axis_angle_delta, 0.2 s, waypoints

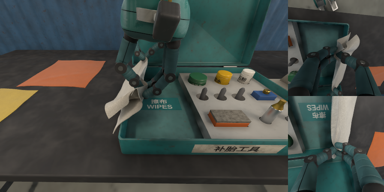R 517 -199 112, 6 12 -99, 43 89 13, 0, tips 0 -6 142, 12 4 144, -12 3 145. L 359 -122 109, 6 11 -99, 44 89 12, 0, tips 0 8 142, 12 -3 145, -12 -2 145. Base. Head -26 37. Camera 186 -38 236, 72 -35 -61, -43 -90 0

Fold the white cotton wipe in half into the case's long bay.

right position: -0.5 -1.1 -0.7; rotation: -1.00 -0.05 -0.01 0.7; thumb: 0.0 2.1 -1.2; index: 0.0 -1.6 -0.8; middle: 0.0 -2.0 -1.1
left position: -0.5 -1.0 -0.7; rotation: 0.58 -0.78 0.22 0.2; thumb: 0.0 -1.9 -1.1; index: 0.0 1.9 -1.0; middle: 0.0 1.9 -1.0
base: 0.0 0.0 0.0
